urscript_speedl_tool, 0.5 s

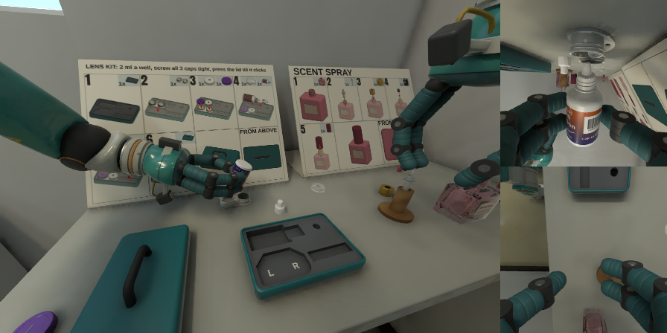R 228 86 181, 0 100 -1, -30 1 95, 32, tips 0 -25 145, 12 24 147, -12 24 147. L -28 151 272, 96 27 11, -11 0 99, 26, tips 0 22 145, 12 -21 146, -12 -21 146. Base. Head -14 26. Camera 216, 0 44 90, 100 0 0

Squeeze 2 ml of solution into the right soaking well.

speedl(in_tool([0.000, 0.000, 0.000, 0.00, 0.00, 0.00]), a=5) # right
rq_move(190) # right
set_thumb([0.000, 0.000, 0.000]) # right
set_index([0.000, 0.000, 0.000]) # right
set_middle([0.000, 0.000, 0.000]) # right
speedl(in_tool([0.000, 0.000, 0.000, 0.00, 0.00, 0.00]), a=5) # left
rq_move(232) # left
set_thumb([0.000, 0.000, 0.000]) # left
set_index([0.000, 0.000, 0.000]) # left
set_middle([0.000, 0.000, 0.000]) # left
set_base([0.000, 0.000, 0.000])
set_head([0.00, 0.00])
